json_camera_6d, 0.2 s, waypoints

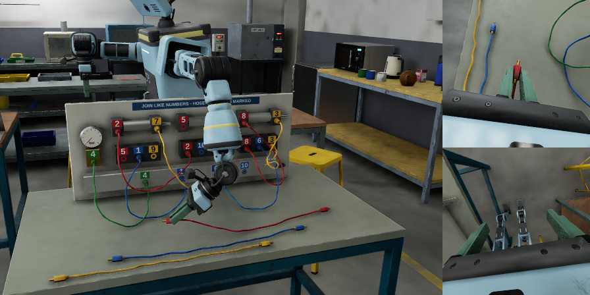R -588 -243 1879, -1 95 30, -32 -29 90, 110. L -140 211 1286, -75 65 9, -14 -30 94, 14. Base. Camera 671, 1 -95 -30
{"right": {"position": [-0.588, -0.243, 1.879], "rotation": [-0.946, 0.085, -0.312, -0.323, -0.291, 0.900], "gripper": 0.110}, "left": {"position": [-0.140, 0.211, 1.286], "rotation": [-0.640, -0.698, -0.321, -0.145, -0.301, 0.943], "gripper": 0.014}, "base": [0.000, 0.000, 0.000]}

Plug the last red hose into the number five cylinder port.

{"right": {"position": [-0.588, -0.243, 1.879], "rotation": [-0.946, 0.085, -0.312, -0.323, -0.291, 0.901], "gripper": 0.110}, "left": {"position": [-0.140, 0.170, 1.302], "rotation": [-0.644, -0.732, -0.223, 0.013, -0.301, 0.953], "gripper": 0.000}, "base": [0.000, 0.000, 0.000]}
